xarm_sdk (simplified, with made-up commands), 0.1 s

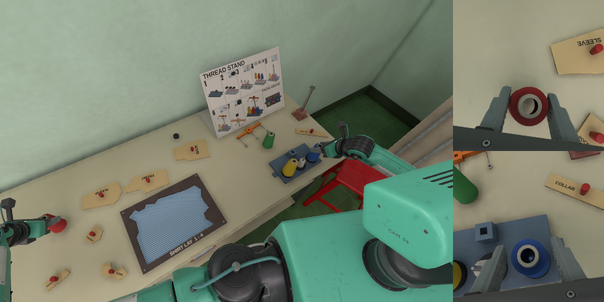R 541 -241 107, 58 24 -78, 38 -93 0, 55. L 372 845 89, 53 -6 -85, -11 -99 0, 43. Base. Camera 51 298 913, 54 -13 -83, -16 -99 5
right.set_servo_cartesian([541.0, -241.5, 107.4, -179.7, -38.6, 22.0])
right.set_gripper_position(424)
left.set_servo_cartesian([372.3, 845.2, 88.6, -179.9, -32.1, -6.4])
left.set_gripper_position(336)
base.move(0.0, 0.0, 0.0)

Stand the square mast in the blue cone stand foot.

right.set_servo_cartesian([543.8, -242.3, 133.4, -179.6, -38.8, 22.0])
left.set_servo_cartesian([379.9, 813.7, 124.2, -180.0, -32.1, -7.1])
left.set_gripper_position(274)
base.move(-0.1, -0.2, 0.0)
